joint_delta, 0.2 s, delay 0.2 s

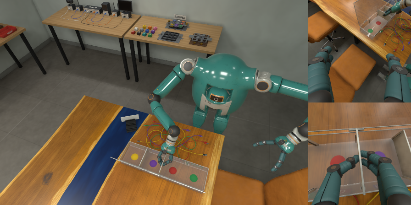R joints 53 43 -46 96 -154 76 -33, 603 -212 819, 60 -10 -80, -7 -100 7, 0, tips 0 -7 144, 12 7 146, -12 8 146. L joints 22 95 -5 114 114 -49 63, 467 309 1036, 46 -54 -70, -77 -64 -1, 126, tips 0 75 145, 12 -74 147, -12 -74 147. Torso joints 469. Base. Camera 1100 -19 2017, -60 -28 -75, -37 93 -4

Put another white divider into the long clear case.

R494495495489491487502500t500527483i500477487m500477487 B500500500
